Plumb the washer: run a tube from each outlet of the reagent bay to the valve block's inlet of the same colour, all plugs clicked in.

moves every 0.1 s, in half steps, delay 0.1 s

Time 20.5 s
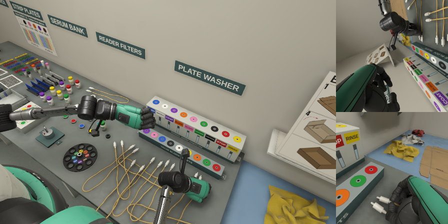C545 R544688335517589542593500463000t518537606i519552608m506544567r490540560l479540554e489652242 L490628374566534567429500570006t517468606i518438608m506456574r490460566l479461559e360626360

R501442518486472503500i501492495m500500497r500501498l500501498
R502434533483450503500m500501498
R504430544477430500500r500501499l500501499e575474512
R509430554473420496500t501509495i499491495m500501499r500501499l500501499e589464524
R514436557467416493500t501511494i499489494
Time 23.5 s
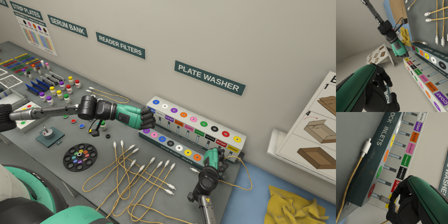C545 R569664351588535532466498594000t517538607i519552609m506544566r490542559l479541553e530623232 L490628374566534567429500570006t517468606i518438608m506456574r490460566l479461559e360626360

R499512501501500499500m500500502
R500512500
R500510500
R500508500
R500508500
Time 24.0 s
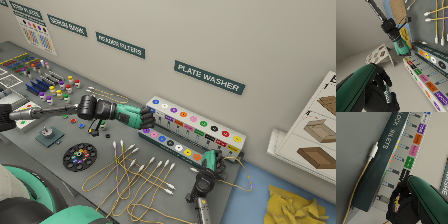C545 R568667351589533533466498594000t517538607i519552609m506543568r490541561l478540555e528626233 L490628374566534567429500570006t517468606i518438608m506456574r490460566l479461559e360626360

R499508499
hold
R497502500t501506497i501494496
R492500497r500500499
R486500494t502507496i502493495m500501499l501501499
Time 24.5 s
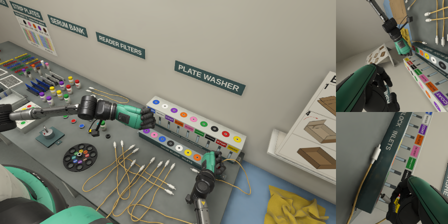C545 R568669351589533533466498594000t517538607i519552609m506543568r490541561l478540555e527627233 L490628374566534567429500570006t517468606i518438608m506456574r490460566l479461559e360626360

R484500493t502508496i502492495m500501498r500501498
R487502493
R493504496t501509495i499492494m500500498r500501498l500501498
R497504497
Rt502510494i498491494m500500498r499501498
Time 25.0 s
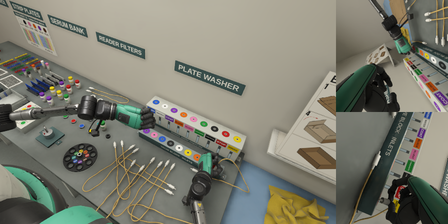C545 R565669350589533533466498594000t517538607i523551609m506544566r490542559l479541553e527627231 L490628374566534567429500570006t517468606i518438608m506456574r490460566l479461559e360626360

hold
hold
hold
R500496500m500501499r500500499l500500499
R500488500
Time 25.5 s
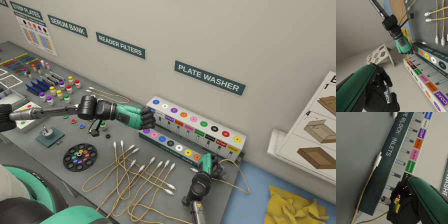C545 R565670350589533533466498594000t516538607i520552609m506544564r490543557l478542552e526627231 L490628374566534567429500570006t517468606i518438608m506456574r490460566l479461559e360626360

R500478500
R500472500
R499474499
R499480499
hold
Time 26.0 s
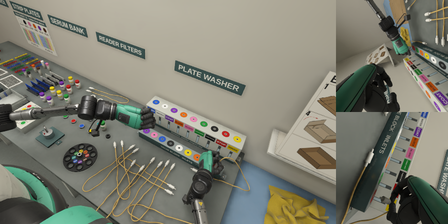C545 R565665350589533533466498594000t516538607i520552609m506545563r490543556l478542551e529624230 L490628374566534567429500570006t517468606i518438608m506456574r490460566l479461559e360626360

hold
hold
R517506514506498500500
R531514523510498501500
R528518520508500503500
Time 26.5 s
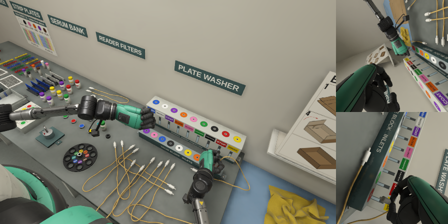C545 R566664351588532534466497594000t516538607i520552609m506545563r490543556l478542551e528625231 L490628374566534567429500570006t517468606i518438608m506456574r490460566l479461559e360626360

R517516511506500503500
R506508506
hold
hold
hold
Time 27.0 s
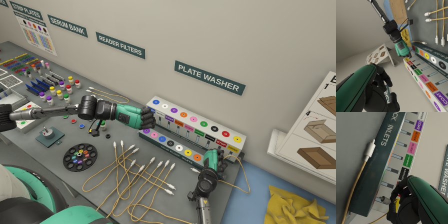C545 R570667354588532535466492593000t516538607i520552609m506545563r490543556l478542551e526629234 L490628374566534567429500570006t517468606i518438608m506456574r490460566l479461559e360626360

R494498494499498499500
R490496490496496499500
R491496492494496497500
R497498494
R499504499
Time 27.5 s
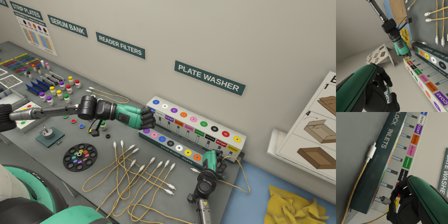C545 R569667352588532536463495593000t516538607i520552609m506545563r490543556l478542551e527627232 L490628374566534567429500570006t517468606i518438608m506456574r490460566l479461559e360626360

R499510499
R500512500
R500510500
R500508500
R499506499
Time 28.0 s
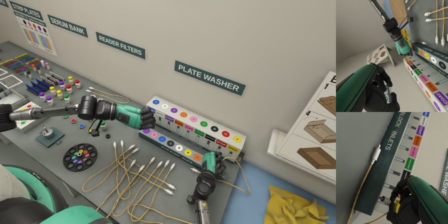C545 R568669352588532536463495593000t516538607i520552609m506545563r490543556l478542551e526629232 L490628374566534567429500570006t517468606i518438608m506456574r490460566l479461559e360626360

R499504499
R499504499
R494502497
R490502496
R486502494
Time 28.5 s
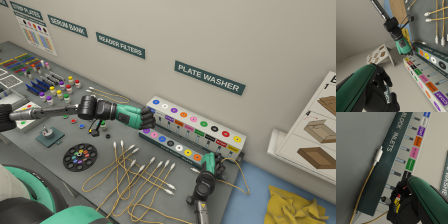C545 R568670352588532536463495593000t516538607i520552609m506545563r490543556l478542551e525629232 L490628374566534567429500570006t517468606i518438608m506456574r490460566l479461559e360626360

R486502494e504494496
R490504496t503511494i501489493e504496499
R496504499t503510495i501490494e500502500
Re497504500
R500502500
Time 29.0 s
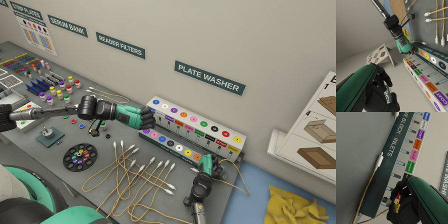C545 R565671351588532536463495593000t516538607i520551609m506545563r490543556l478542551e525629231 L490628374566534567429500570006t517468606i518438608m506456574r490460566l479461559e360626360

hold
Ri501490493
hold
R500496500
R500490500
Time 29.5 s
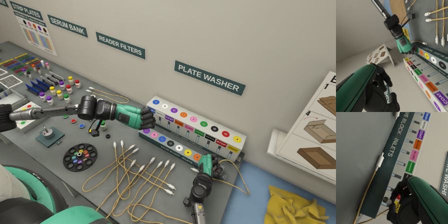C545 R565671351587532536463495593000t515538607i520551609m506545563r490543556l478542551e525629231 L490628374566534567429500570006t517468606i518438608m506456574r490460566l479461559e360626360

R500482500
R500472500
R500466500
R500472500
R499480499
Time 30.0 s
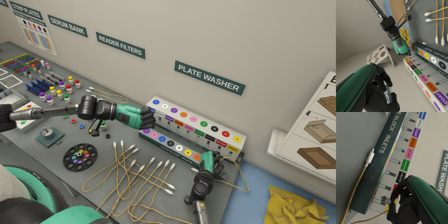C545 R565665351588532536463495593000t515538607i519551609m506545563r490543556l478542551e528625230 L490628374566534567429500570006t517468606i518438608m506456574r490460566l479461559e360626360

hold
R500496500
hold
hold
hold
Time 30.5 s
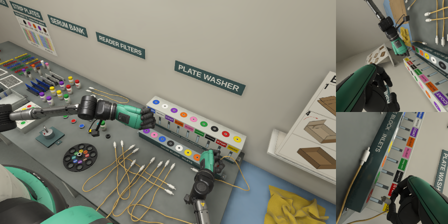C545 R565663351588532536463495593000t515538607i519551609m506545563r490543556l478542551e529624230 L490628374566534567429500570006t517468606i518438608m506456574r490460566l479461559e360626360

hold
hold
hold
hold
R496492496497500500500
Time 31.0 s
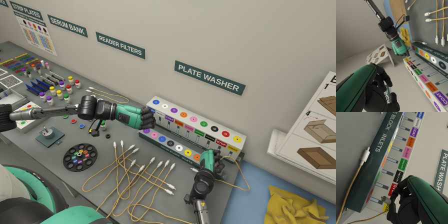C545 R565663351588532536463495593000t515538607i519551609m506545563r490543556l478542551e529624230 L490628374566534567429500570006t517468606i518438608m506456574r490460566l479461559e360626360

R491486489493502501500
R484478482487506516500
R476474476482510533500
R472478472478518554500t503511494
R469490472476524569500t504514492i503487491
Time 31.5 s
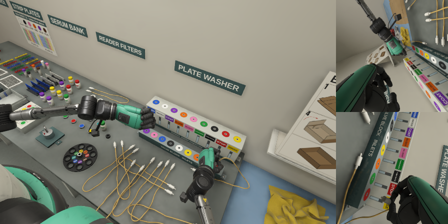C545 R561659345581554525472499596000t515538607i519551609m506545563r490543556l478542551e535613229 L490628374566534567429500570006t517468606i518438608m506456574r490460566l479461559e360626360

R465502470479526581500t504516490i503485489
R463512466483528588500t505518489i504484488
R465524465488528589500t505519487i504482486
R466536463492528585500t505520486i504482485
R470556468496526575500
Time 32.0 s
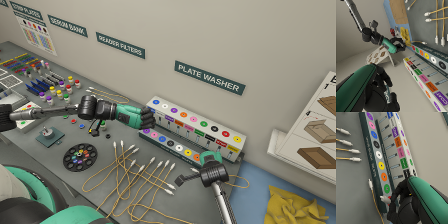C545 R549665336524597501497500600000t515538607i519551609m507545563r490543556l478542551e539605228 L490628374566534567429500570006t517468606i518438608m506456574r490460566l479461559e360626360

R473574473499522564500t505519488i504483486m500500499
R480576480502516547500t504517489i503484488r500501499
R486566486502510530500t504513492i503488491l500501499
R491552492501506516500t503510494i502490493
R497540497500502506500
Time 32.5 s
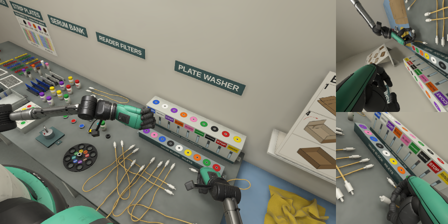C545 R543682331488599501509500600000t515538607i519551609m507545562r490543556l478542551e537609227 L490628374566534567429500570006t517468606i518438608m506456574r490460566l479461559e360626360

R500526500
R500516500
R500508500
hold
hold
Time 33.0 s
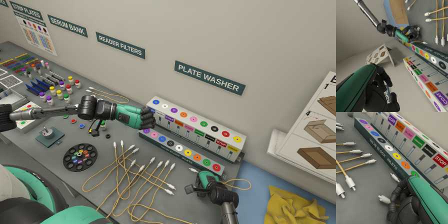C545 R543687331486599501510501600000t516538607i519551609m507545562r490544555l478543550e536612228 L490628374566534567429500570006t517468606i518438608m506456574r490460566l479461559e360626360

hold
Rl501499501
Rt502507496i501494495m500499503r500499502
Rt502500498i500503497m500498507r500498505l501499503
Rt502495500i499509499m500499510r500496507l501498507
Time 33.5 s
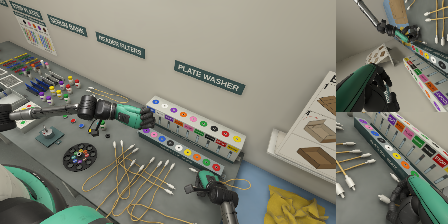C545 R543687331486599501510501600000t516538606i519552609m507545564r490543557l478542551e536612228 L490628374566534567429500570006t517468606i518438608m506456574r490460566l479461559e360626360

Rt502493501i499510500m500500505r500498507l500498505
Rm500500502
Rt500498500m500500502r500501503l500500502
Rr500500502
Rm500500503
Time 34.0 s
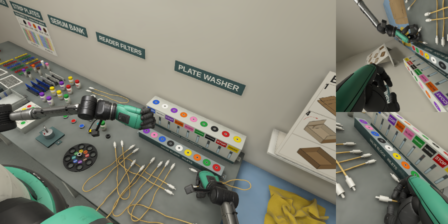C545 R543687331486599501510501600006t518532607i518563608m507544572r490540565l478540558e536612228 L490628374566534567429500570006t517468606i518438608m506456574r490460566l479461559e360626360

Rl500500501
R500498500
R500494500
R500488500l501499501
R500484500
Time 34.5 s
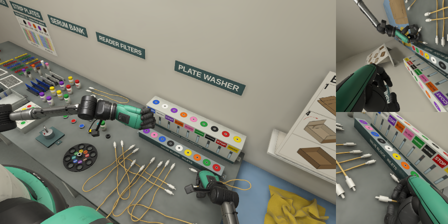C545 R543687331486599501510501600006t518532606i518563608m507543574r490540566l478540559e536612228 L490628374566534567429500570006t517468606i518438608m506456574r490460566l479461559e360626360

R500482500
R500488500
hold
hold
R500500500500494506500
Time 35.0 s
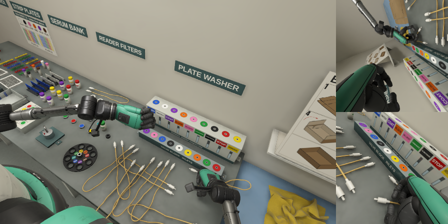C545 R543684331486599501510501600006t518532606i518563608m507543574r490540566l479539560e536610227 L490628374566534567429500570006t517468606i518438608m506456574r490460566l479461559e360626360

R501504504500482517500
R501506510500474525500
R500508511499470527500
R499508510499470527500
R499508510499472524500
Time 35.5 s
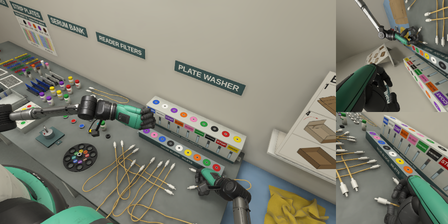C545 R543685332469595496491501600006t518532606i518563608m507543574r490540566l479539560e535616234 L490628374566534567429500570006t517468606i518438608m506456574r490460566l479461559e360626360

R499508507499482516500
R499510501500492506500
R499512499
R499512499500500500500
R500512500
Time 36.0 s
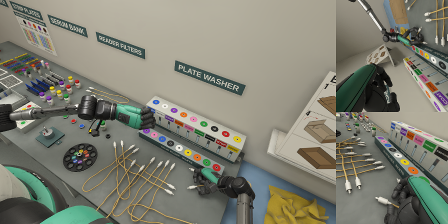C545 R542688333460591492479500598006t518532606i518563608m507543574r490540566l479539560e533621242 L490628374566534567429500570006t517468606i518438608m506456574r490460566l479461559e360626360

R501512499
R500498500
hold
R500500500
Ri500499500
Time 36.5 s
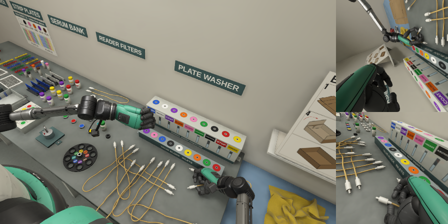C545 R542688333460591491480500598006t518532606i518563608m507543574r490540566l479539560e533622242 L490628374566534567429500570006t517468606i518438608m506456574r490460566l479461559e360626360

hold
hold
Rt500504500i501495500
R496502499
R496504499i500495500
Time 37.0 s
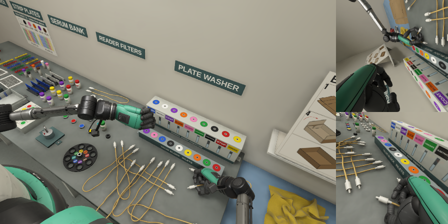C545 R542688333460591491480500598002t518534606i519560608m507543574r490540566l479539560e533622242 L490628374566534567429500570006t517468606i518438608m506456574r490460566l479461559e360626360

Rt500502500i500495500
R499502499i500495500
Rt500502500i501495500
R499502499t500499500i500499500
Rt500502499i501497498m500500499r500500499l500500499
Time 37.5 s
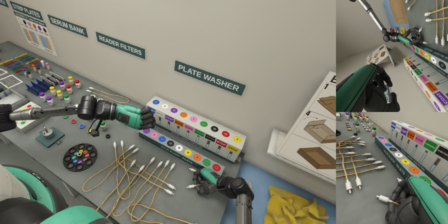C545 R541688333460591492480500598000t518536606i519554608m507544574r490540566l479539560e533622242 L490628374566534567429500570006t517468606i518438608m506456574r490460566l479461559e360626360

Rt500505498i501495497m500500497r500500497l500500497
Rt500506498i501494497l501500497
Rm500500497r500500497
R500496500t501510495i502490494m500500497r500500497l501501497
R500490500500500497500t502516491i503485490m500500497
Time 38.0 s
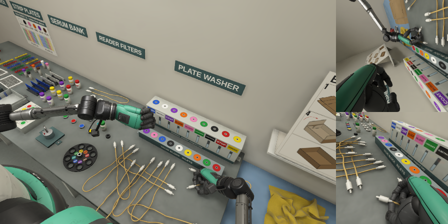C545 R541688333460591491480500598000t518537606i519553608m507544571r490540563l479539557e533622242 L490628374566534567429500570006t517468606i518438608m506456574r490460566l479461559e360626360

R501474501501498493500m500500497r500500497l500500498
R503456503504494487500t501511494i502489493m500500497r500500497l500500498
R511442508508482480500t501507497i502492496m500500497l500500498
R524436513513466470500m500500497r500501498l500501498
R535434518517452463500m500500497r500501498
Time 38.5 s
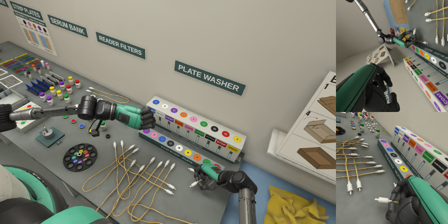C545 R543679334472596492471499596000t518538606i520552608m507544566r490540558l479540553e535618240 L490628374566534567429500570006t517468606i518438608m506456574r490460566l479461559e360626360

R543434522522444457500t500508496i500491495m500501498l500501499
R543442525530446450500
R537452522539458446500m500501499r499501499l500501499
R530468518548474443500t501510495i500490494
R521482515555488439500r500502499e498472425
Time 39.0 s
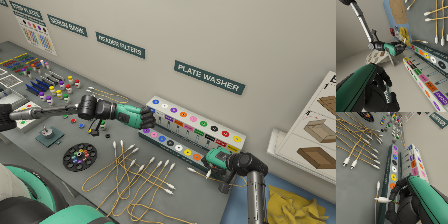C545 R555664341516598515433500574000t518538606i521552608m507545563r490541557l478541551e538613241 L490628374566534567429500570006t517468606i518438608m506456574r490460566l479461559e360626360

R517492517561498436500t501512494i501488492
R516494518563500439500t501513493i501486491
R517498520558500445500t502515491i502485489
R520502523548500455500t502517490i503483488
R523506528537502466500t503519488i504482486
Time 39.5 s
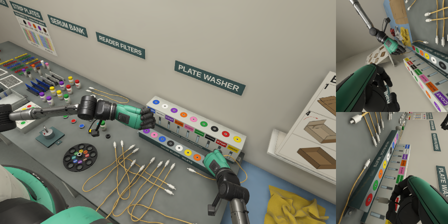C545 R562660347559557558430500571000t518538606i519552608m507545563r490542556l478541551e536609225 L490628374566534567429500570006t517468606i518438608m506456574r490460566l479461559e360626360

R527512532523502477500t502517490i503484488r499501500
R524512530513500487500t502515491i503485489
R517508520507500493500t501510495i502489493m500500499r499501499l500501499
R509506508t501508496i502491494
hold
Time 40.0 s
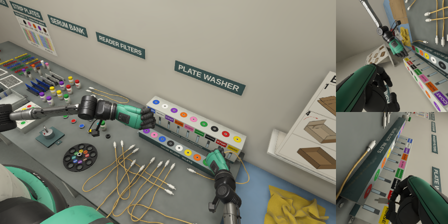C545 R568662354566538565430500572000t517538606i519552608m507545562r489543555l478542550e530621229 L490628374566534567429500570006t517468606i518438608m506456574r490460566l479461559e360626360

hold
hold
hold
hold
hold
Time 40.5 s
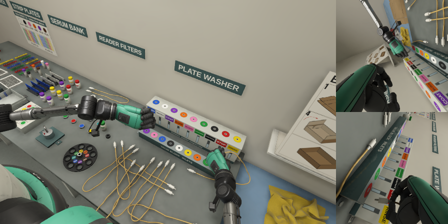C545 R568662354566538565430500572000t517538606i519552608m507545562r489543555l478542550e530621229 L490628374566534567429500570006t517468606i518438608m506456574r490460566l479461559e360626360

hold
hold
hold
hold
hold
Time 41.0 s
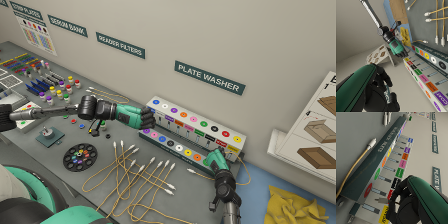C545 R568662354566538565430500571000t517538606i519552608m507545562r489543555l478542550e530621229 L490628374566534567429500570006t517468606i518438608m506456574r490460566l479461559e360626360

hold
hold
hold
hold
R489504494506500500500
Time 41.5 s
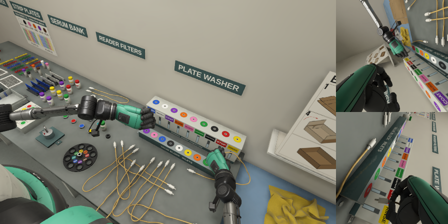C545 R568662354566538565430500571000t517538606i519552608m507545562r489543555l478542550e530621229 L490628374566534567429500570006t517468606i518438608m506456574r490460566l479461559e360626360

R479510490513500501500
R482514487513500501500t501510495i502490494m500500501r500500501l500499501
R491512492510500499500t501509495
R497512497
R499514499l501500500
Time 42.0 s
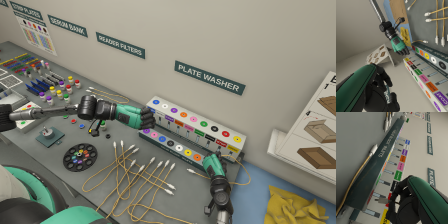C545 R564666353566532568430494571000t518538606i519552608m507545563r489543556l477542551e519634227 L490628374566534567429500570006t517468606i518438608m506456574r490460566l479461559e360626360

R500512500
R500510500
R500508500
R499506499
R500506497
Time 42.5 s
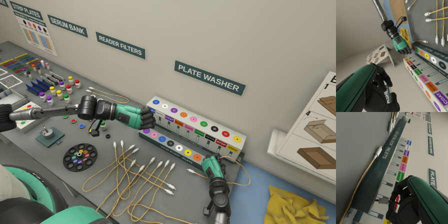C545 R564668353566532568430494571000t517538606i519552608m507545563r490543556l478542551e517636228 L490628374566534567429500570006t517468606i518438608m506456574r490460566l479461559e360626360

R501506499t502512494i502488492
R503506497t502514492i502486490
R504506496t503515491i503485489
R506508491t503517490i503483488
R506508491t504518489i504482486
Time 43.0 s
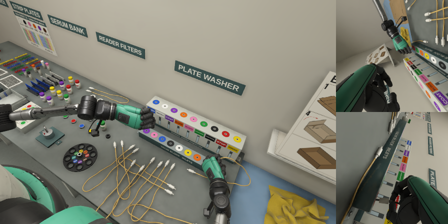C545 R564668352566532568430494571000t517539605i519552608m507545563r490543556l478542551e516636228 L490628374566534567429500570006t517468606i518438608m506456574r490460566l479461559e360626360

R504512493
R501514496
R501514499i504482487
hold
hold
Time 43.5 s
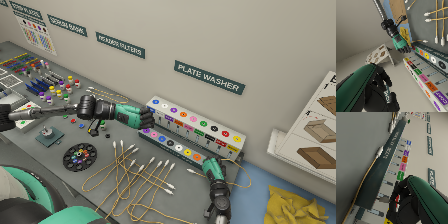C545 R564668351566532568430494571000t516539605i519552608m507545563r490543556l478542551e515637228 L489628374566534567429500570006t517468606i518438608m506456574r490460566l479461559e360626360

R507518499
R510522499e496506507
R511526500
R511526500t503514492
R510526499
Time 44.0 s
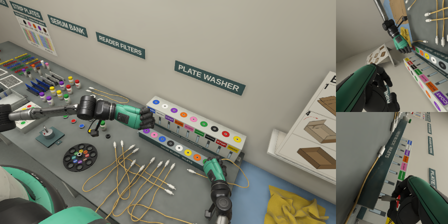C545 R565669351566532568430493571000t517543603i520550606m507545562r490543556l478542551e515637229 L489628373566534567429500570006t517468606i518438608m506456574r490460566l479461559e360626360

hold
Rt504515491i504483488
hold
R500508500
Rt504516490i504483487
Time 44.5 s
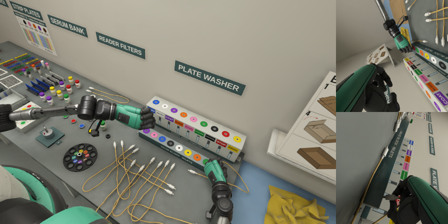C545 R566671351566532568430494571000t516542604i519550607m507545562r490543556l478542551e514638229 L490628374566534567429500570006t517468606i518438608m506456574r490460566l479461559e360626360

R501504501
hold
hold
hold
R500500500
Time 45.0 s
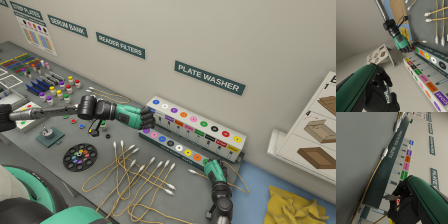C545 R566671351566533568430494571000t516542604i520549607m507545562r490543556l478542551e514638229 L490628374566534567429500570006t517468606i518438608m506456574r490460566l479461559e360626360

hold
hold
hold
hold
hold
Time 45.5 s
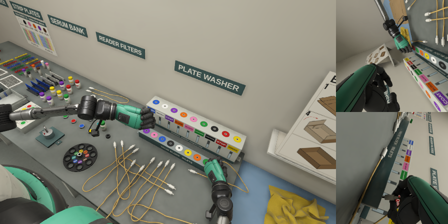C545 R566671351566532568430494571000t516542604i520549607m507545562r490543556l478542551e515638229 L490628374566534567429500570006t517468606i518438608m506456574r490460566l479461559e360626360

hold
hold
hold
hold
hold
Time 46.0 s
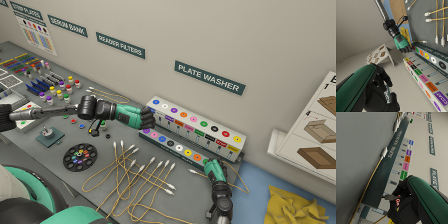C545 R566671351566532568430494571000t516542604i520549607m507545562r490543556l478542551e515638229 L490628374566534567429500570006t517468606i518438608m506456574r490460566l479461559e360626360

hold
hold
hold
hold
hold
